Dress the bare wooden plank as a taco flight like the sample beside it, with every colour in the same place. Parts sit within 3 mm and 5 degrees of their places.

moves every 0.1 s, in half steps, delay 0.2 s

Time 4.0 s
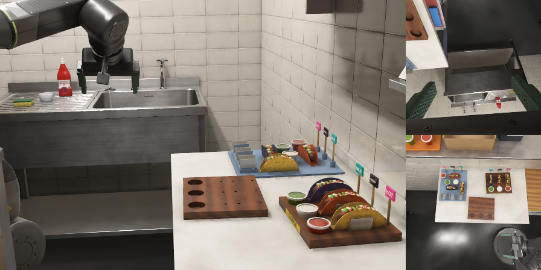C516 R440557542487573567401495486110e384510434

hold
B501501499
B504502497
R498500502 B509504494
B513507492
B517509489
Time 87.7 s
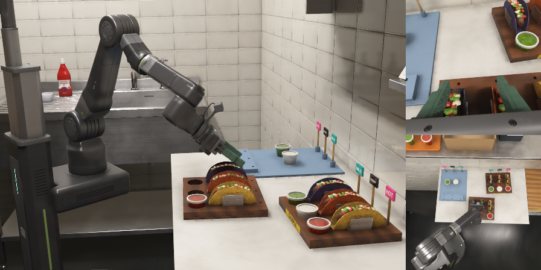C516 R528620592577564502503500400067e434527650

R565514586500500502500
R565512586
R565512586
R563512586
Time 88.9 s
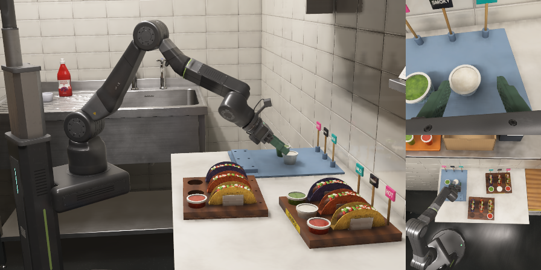C516 R568629643576564502503500400067e455534673

R502498504
hold
hold
hold
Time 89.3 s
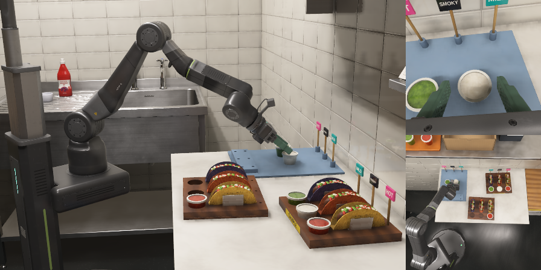C516 R569629645577564502503500400067e456534674

hold
R494496497
hold
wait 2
R504508500
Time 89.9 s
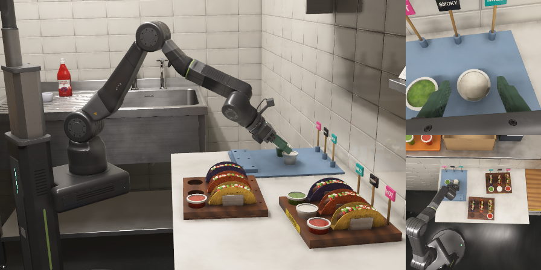C516 R569629644577564502503500400067e456534673

R510518501
R512522501502500500500
R512522501502500500497
R510516501
R506510503500500500496
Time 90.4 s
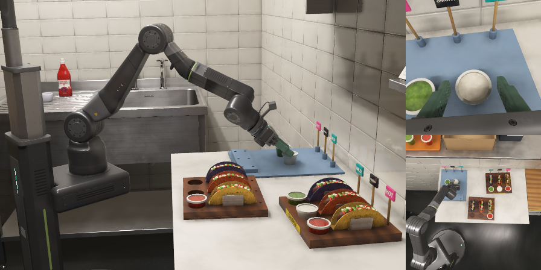C516 R571633644576564503503501400067e460537673

hold
R498500500500500500497
hold
R498498500500500500497
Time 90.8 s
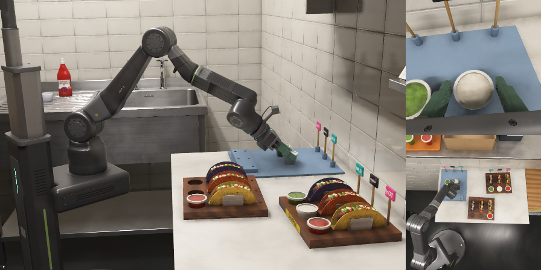C516 R573635645576565503503501400060e461539673

hold
R498496502500500500497
hold
R498498500500500500497
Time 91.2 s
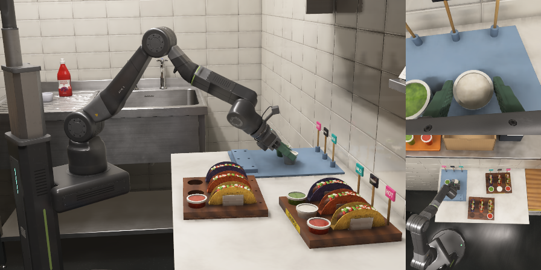C516 R573636644576565503503501400054e461539673

hold
R496494500
R492482499498500498496
R484468495498500498508
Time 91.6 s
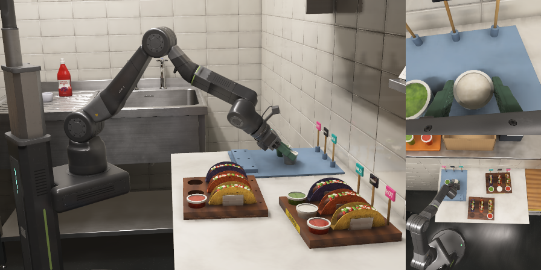C516 R573635644576565503503501400054e461539673

R467452483500500500500
R452440470
R438442455
R429454442
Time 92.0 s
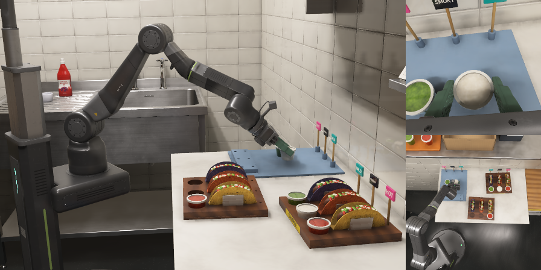C516 R568628642576564502503500400054e453532672

R423468433
R424478429
R424482429
R424484429
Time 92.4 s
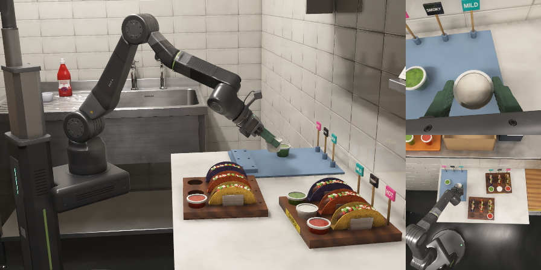C516 R553619629577564503503500400054e442525666

R424486429
R424486429
R424486429
R426484429
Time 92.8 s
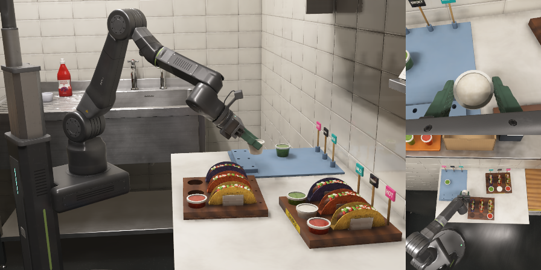C516 R536616613577564503503500400054e432522660

R426484429
R424486429
R424488429
R426492431
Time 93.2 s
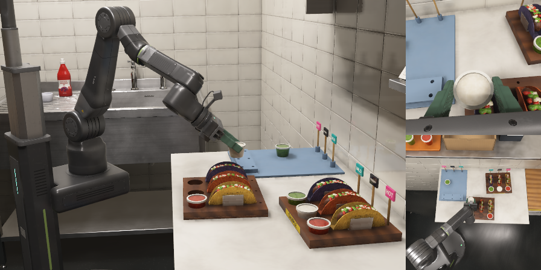C516 R520613597576564503503500400054e424520654

R425508433
R427526438
R438546451
R451560466
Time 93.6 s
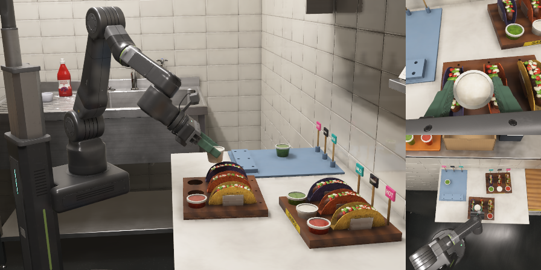C516 R503613581577564503503500400054e419522646

R465564481
R479556492
R488540499
R494524501
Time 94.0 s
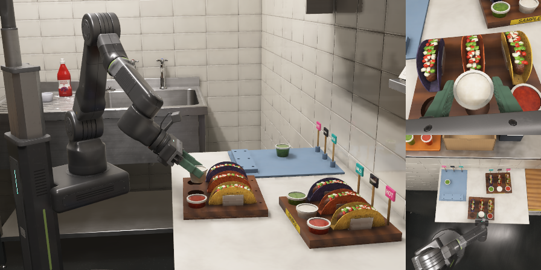C516 R493626574577564503503500400054e419527637

R498512502
hold
hold
hold
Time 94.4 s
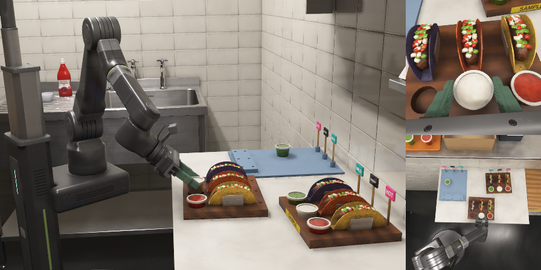C516 R492631574576564503503500400054e419528635

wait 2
R504498504
hold
R502498504
hold
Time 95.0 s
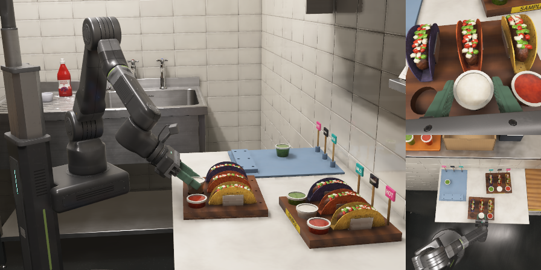C516 R493631574576564503503500400054e420528635

hold
R500510502
R498522504
R498524504
R500518502500500502500
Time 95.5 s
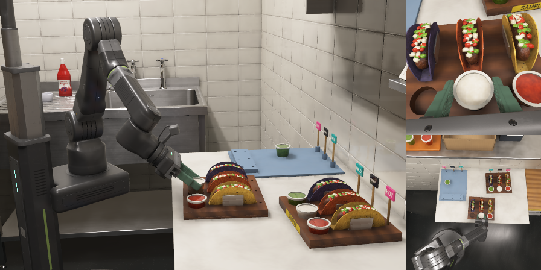C516 R493634574576564503503500400054e420529634

R500508502
hold
R500500502
hold
R500500502500500500513
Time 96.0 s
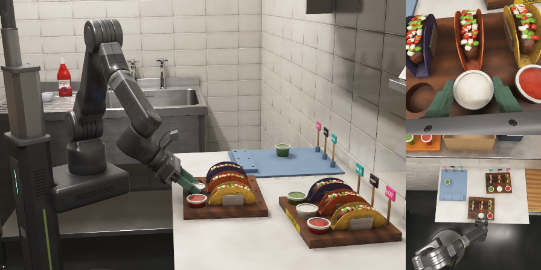C516 R493636574576565503503500400054e421530633

hold
hold
hold
hold
hold
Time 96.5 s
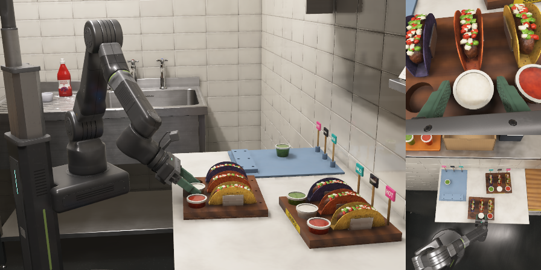C516 R493636574576565503503501400067e421530633

R504482502
R508464505
R517440513498498500500
R528426522498496500500
R544428544500494500500
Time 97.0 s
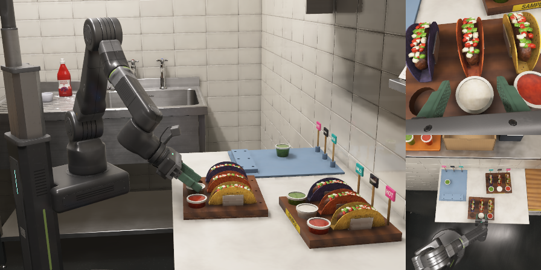C516 R495629575576565503504500400067e420527637

R557444563500494500500
R564468578500494500500
R567490584500494500500
R567504586500492500500
